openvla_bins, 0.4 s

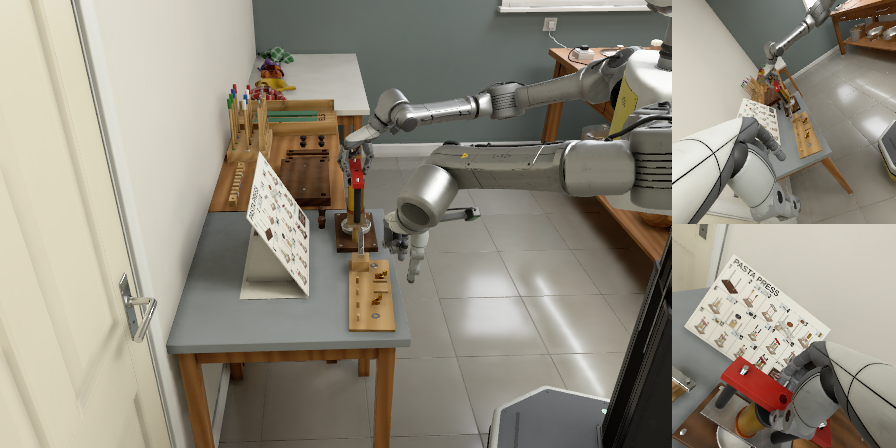R 62 -164 1796, 0 86 51, -100 1 -3, 31, tips 15 27 134, 26 73 136, 7 74 135, -11 46 60. L 136 77 1112, 1 86 52, 21 50 -84, 34, tips 13 -16 134, 16 -86 136, 7 -47 80, -11 -43 71. Base. Camera 1007, 0 -86 -51

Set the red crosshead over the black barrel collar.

128 128 128 128 128 128 106 125 103 134 129 144 131 129 143 131 128 128 130 128 128 128 128 128 128 84 128 128 128 128 128 128 128 128 128 128 128 128 128 128 128
